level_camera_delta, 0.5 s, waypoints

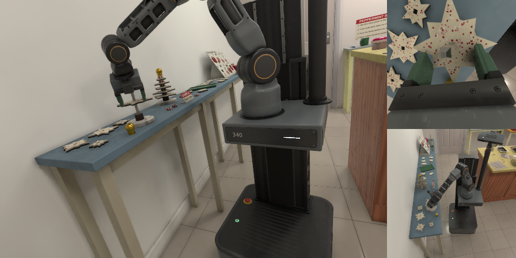R -248 77 716, -13 87 47, 96 0 27, 72. Base. Camera 1042, -6 32 95, 98 20 0

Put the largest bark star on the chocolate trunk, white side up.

R500541500500500500499 B500500500
